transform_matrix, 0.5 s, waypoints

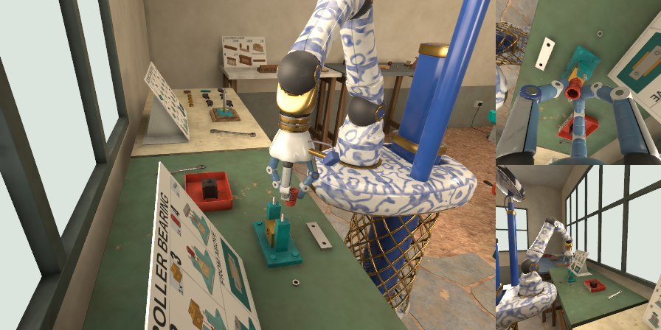R 409 290 158, -1 1 -100, 100 0 -1, 14, tips 0 -25 148, 8 6 138, -8 6 137. Base. Camera 624 802 508, -21 -86 -46, -97 22 2
matrix: -0.001 1.000 -0.011 0.409 1.000 0.001 0.012 0.290 0.012 -0.011 -1.000 0.158; gripper: 0.014; thumb: 0.000 -0.025 0.148; index: 0.008 0.006 0.138; middle: -0.008 0.006 0.137
base: 0.000 0.000 0.000

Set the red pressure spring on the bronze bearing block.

matrix: -0.001 1.000 -0.011 0.434 1.000 0.001 0.007 0.264 0.007 -0.011 -1.000 0.135; gripper: 0.000; thumb: 0.000 -0.014 0.143; index: 0.004 0.001 0.135; middle: -0.004 0.002 0.133
